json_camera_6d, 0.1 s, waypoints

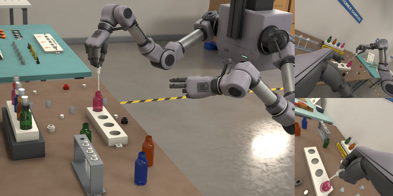R -200 -139 1910, -4 95 32, -57 24 -78, 4, tips 15 36 124, 21 57 125, 5 54 125, -12 43 56, -28 40 51. L 147 -56 1718, -28 -1 96, 96 -5 28, 96, tips 15 12 123, 26 -105 124, 5 -106 125, -11 -40 66, -27 -38 60. Base. Camera 787, 5 -94 -35
{"right": {"position": [-0.200, -0.139, 1.910], "rotation": [0.818, 0.209, -0.536, -0.574, 0.240, -0.783], "gripper": 0.004, "thumb": [0.015, 0.036, 0.124], "index": [0.021, 0.057, 0.125], "middle": [0.005, 0.054, 0.125], "ring": [-0.012, 0.043, 0.056], "little": [-0.028, 0.040, 0.051]}, "left": {"position": [0.147, -0.056, 1.718], "rotation": [-0.046, -0.999, -0.022, 0.960, -0.051, 0.276], "gripper": 0.096, "thumb": [0.015, 0.012, 0.123], "index": [0.026, -0.105, 0.124], "middle": [0.005, -0.106, 0.125], "ring": [-0.011, -0.040, 0.066], "little": [-0.027, -0.038, 0.060]}, "base": [0.000, 0.000, 0.000]}

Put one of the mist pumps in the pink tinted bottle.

{"right": {"position": [-0.200, -0.142, 1.924], "rotation": [0.792, 0.216, -0.572, -0.610, 0.227, -0.759], "gripper": 0.000, "thumb": [0.017, 0.051, 0.119], "index": [0.020, 0.047, 0.121], "middle": [0.005, 0.049, 0.123], "ring": [-0.012, 0.042, 0.056], "little": [-0.027, 0.040, 0.051]}, "left": {"position": [0.147, -0.056, 1.718], "rotation": [-0.038, -0.999, -0.021, 0.958, -0.043, 0.285], "gripper": 0.096, "thumb": [0.015, 0.012, 0.123], "index": [0.026, -0.105, 0.124], "middle": [0.005, -0.106, 0.125], "ring": [-0.011, -0.040, 0.066], "little": [-0.027, -0.038, 0.060]}, "base": [0.000, 0.000, 0.000]}
